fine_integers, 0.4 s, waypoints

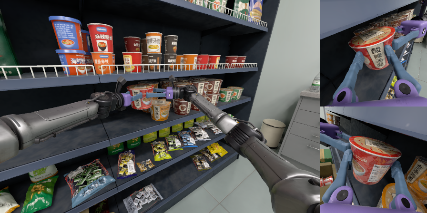R 705 -358 203, 60 80 0, 80 -60 3, 100. L 691 -259 204, 60 -79 -7, -80 -60 0, 54. Camera 119 -50 358, 80 -50 -34, -53 -84 0
70526,-35775,20313,-16630,-8573,-16863,10000,69091,-25884,20425,17379,-8610,16156,5384

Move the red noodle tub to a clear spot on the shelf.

73738,-30697,16313,-16567,-8975,-16960,10000,73147,-21341,16425,16991,-8468,16394,5351
